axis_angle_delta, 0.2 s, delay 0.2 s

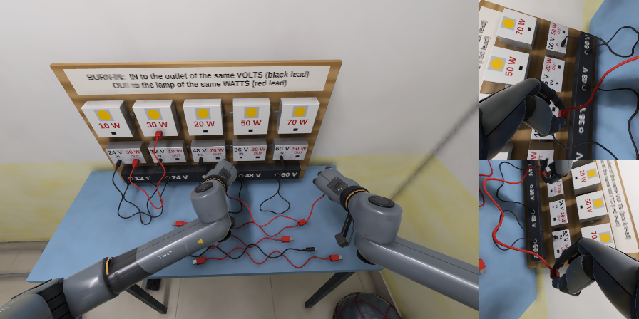R 523 -250 215, 56 -36 -75, 71 68 21, 3, tips 14 33 123, 25 59 125, 6 45 63, -14 43 56. L 568 83 185, 51 40 -76, -78 59 -21, 2, tips 14 -34 122, 25 -60 124, 6 -45 63, -14 -43 56. Base. Camera 131 2 726, 70 2 -72, 3 -100 0

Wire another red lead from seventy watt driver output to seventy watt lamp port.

right position: 4.5 6.2 6.6; rotation: 0.03 -0.03 1.00 17.7; gripper: 0.0; thumb: 0.7 2.5 -0.9; index: -0.2 -2.4 -1.1; middle: 0.0 0.0 0.0; ring: 0.0 -0.1 0.0
left position: 2.9 1.0 0.1; rotation: -0.04 -0.03 -1.00 17.3; gripper: 0.0; thumb: 0.7 -2.1 -0.8; index: -0.2 2.1 -0.9; middle: 0.0 0.0 0.0; ring: 0.0 0.1 0.0
base: 0.0 0.0 0.0
